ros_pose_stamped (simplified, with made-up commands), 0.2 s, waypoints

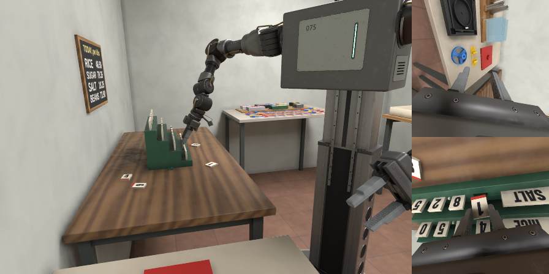R 285 -633 88, 37 -32 -87, 45 88 -13, 35. L 492 265 150, 72 -39 -57, 34 -50 79, 47. Base. Camera 983 407 419, -61 -75 -25, -77 64 -4
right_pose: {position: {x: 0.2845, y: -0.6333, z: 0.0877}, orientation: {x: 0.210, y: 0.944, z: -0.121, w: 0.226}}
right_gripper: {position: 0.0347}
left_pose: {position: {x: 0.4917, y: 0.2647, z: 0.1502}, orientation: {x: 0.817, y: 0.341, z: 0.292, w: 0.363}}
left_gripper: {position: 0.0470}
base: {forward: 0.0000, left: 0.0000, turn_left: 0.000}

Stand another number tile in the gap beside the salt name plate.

right_pose: {position: {x: 0.2874, y: -0.6350, z: 0.0845}, orientation: {x: 0.208, y: 0.945, z: -0.124, w: 0.219}}
right_gripper: {position: 0.0267}
left_pose: {position: {x: 0.4916, y: 0.2647, z: 0.1503}, orientation: {x: 0.816, y: 0.339, z: 0.289, w: 0.368}}
